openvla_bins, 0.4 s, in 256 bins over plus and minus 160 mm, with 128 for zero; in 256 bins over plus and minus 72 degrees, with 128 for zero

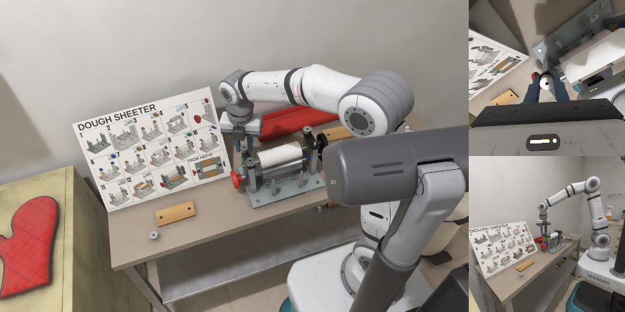R 29 -24 1046, 10 65 75, 97 9 -21, 25. Base. Camera 1697, -10 -65 -75

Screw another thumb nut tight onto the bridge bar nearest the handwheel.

128 128 128 136 179 187 0 128 128 128
